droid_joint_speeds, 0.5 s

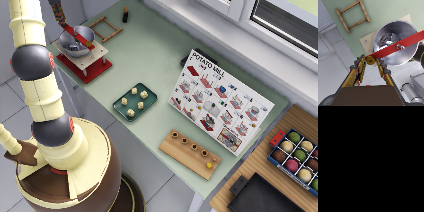R joints -30 30 22 68 0 60 78, 630 353 234, -1 0 -100, -74 -67 1, 37. Torso joints 184. Base. Camera -286 -475 1254, 50 18 -85, 33 -94 0

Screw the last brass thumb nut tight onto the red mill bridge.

[0.00, 0.00, 0.00, 0.00, 0.00, 0.00, -2.18, 0.72, 0.000, 0.000, 0.000, 0.000]
